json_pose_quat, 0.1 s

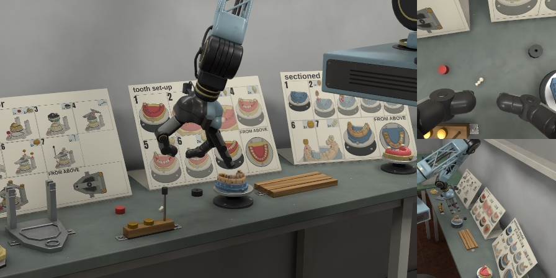R 559 259 143, 44 4 -90, -35 -91 -21, 23, tips 0 -24 158, 30 125 157, 0 22 160, -30 124 158. Camera -631 1381 600, 68 -69 -25, -71 -70 1
{"arm": {"position": [0.559, 0.259, 0.143], "rotation": [0.066, -0.954, 0.201, -0.214], "gripper": 0.023, "thumb": [0.000, -0.024, 0.158], "index": [0.030, 0.125, 0.157], "middle": [0.000, 0.022, 0.160], "ring": [-0.030, 0.124, 0.158]}}

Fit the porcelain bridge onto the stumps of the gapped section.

{"arm": {"position": [0.564, 0.266, 0.133], "rotation": [0.066, -0.947, 0.267, -0.165], "ring": [-0.030, 0.125, 0.157]}}
